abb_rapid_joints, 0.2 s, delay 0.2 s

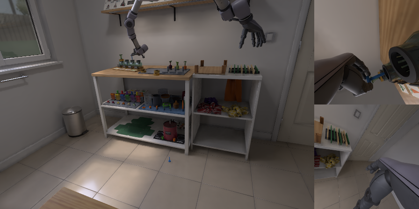R joints -42 67 107 27 -23 42, 354 -517 1130, 0 0 -100, 100 0 0, 96, tips 15 -12 123, 26 105 124, 5 106 125, -16 106 122, -40 102 103. L joints -34 30 56 -43 -71 75, -31 709 1028, -76 56 -33, -56 -82 -9, 17, tips 15 -31 125, 22 -64 126, 5 -62 125, -12 -42 57, -28 -40 52. Torso joints 783. Base. Camera -512 -1271 1206, 33 87 -37, 93 -37 -6
T_ROB_R: MoveAbsJ [-41.8,67.3,106.6,27.0,-23.3,41.8], vmax, fine, tool0;
T_ROB_R: g_MoveTo 96.0;
T_ROB_R: Set_thumb [15.0,-12.1,123.1];
T_ROB_R: Set_index [25.9,105.4,124.4];
T_ROB_R: Set_middle [5.0,106.3,125.3];
T_ROB_R: Set_ring [-16.1,106.2,121.7];
T_ROB_R: Set_little [-39.7,102.0,103.2];
T_ROB_L: MoveAbsJ [-33.9,30.3,56.3,-43.2,-70.6,75.2], vmax, fine, tool0;
T_ROB_L: g_MoveTo 16.9;
T_ROB_L: Set_thumb [14.9,-30.9,124.5];
T_ROB_L: Set_index [21.9,-63.7,125.5];
T_ROB_L: Set_middle [5.0,-61.9,125.0];
T_ROB_L: Set_ring [-11.6,-41.8,57.3];
T_ROB_L: Set_little [-27.6,-39.6,52.2];
Set_torso [783.1];
Set_base [0.0,0.0,0.0];

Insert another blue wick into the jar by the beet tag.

T_ROB_L: MoveAbsJ [-25.7,27.2,41.2,-50.2,-64.4,80.8], vmax, fine, tool0;
T_ROB_L: g_MoveTo 2.3;
T_ROB_L: Set_thumb [15.6,-39.4,122.3];
T_ROB_L: Set_index [21.4,-58.0,124.1];
T_ROB_L: Set_middle [5.0,-60.6,124.8];
T_ROB_L: Set_ring [-11.5,-41.5,57.6];
T_ROB_L: Set_little [-27.3,-39.3,52.4];
Set_base [-0.1,0.1,0.0];
